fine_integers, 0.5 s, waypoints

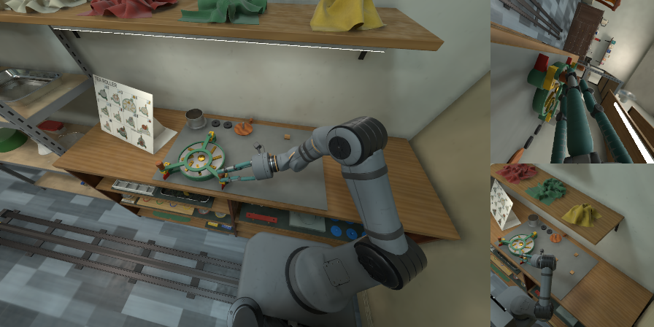R 351 336 107, -16 92 -35, -90 1 45, 30. Base. Camera 11 181 675, 58 11 -81, 18 -98 0
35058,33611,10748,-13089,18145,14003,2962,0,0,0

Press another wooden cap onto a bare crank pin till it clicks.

35058,33611,10648,-13148,18198,13903,4163,3,1,0
